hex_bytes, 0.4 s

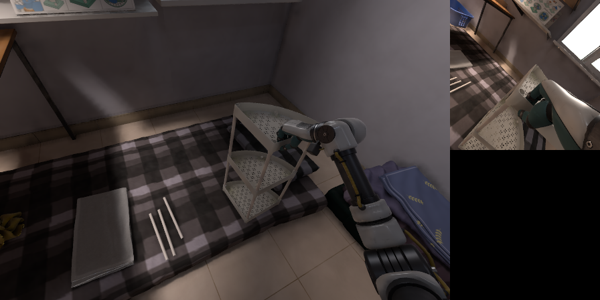R 235 502 497, -15 97 18, -64 -23 74, 0, tips 16 39 124, 21 51 126, 5 50 123, -12 47 122, -26 48 108. Base. Head -17 32. Camera 1208, 6 73 68, 100 -8 0

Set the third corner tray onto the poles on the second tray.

80C81A7AF7FD7A37EDFFF800800800800800800800800800800800800800800800800800800800800
